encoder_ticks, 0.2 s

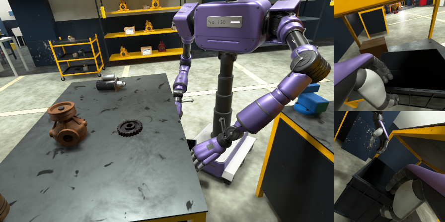R joints -27 22 -20 110 5 -17 2, 456 -219 550, 33 13 -94, 84 41 35, 64, tips 26 37 218, 37 127 220, 7 127 220, -22 128 213, -48 132 191. L joints 79 30 -133 82 42 1 75, 692 154 601, -23 -29 -93, -83 55 4, 64, tips 26 -37 218, 37 -127 220, 7 -127 220, -22 -128 213, -48 -131 191. Torso joints 522. Camera 1525 625 1539, -65 -57 -50, -63 77 -7
1742,2296,1825,3295,2106,1853,2076,64,26,37,218,37,127,220,7,127,220,-22,128,213,-48,132,191,2946,2387,534,2977,2523,2056,2901,64,26,-37,218,37,-127,220,7,-127,220,-22,-128,213,-48,-131,191,522

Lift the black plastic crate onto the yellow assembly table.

1745,2290,1826,3294,2099,1853,2072,64,26,37,218,37,127,220,7,127,220,-22,128,213,-48,132,191,2958,2364,521,2932,2567,2013,2953,64,26,-36,218,37,-127,220,7,-127,220,-22,-128,213,-48,-131,191,522
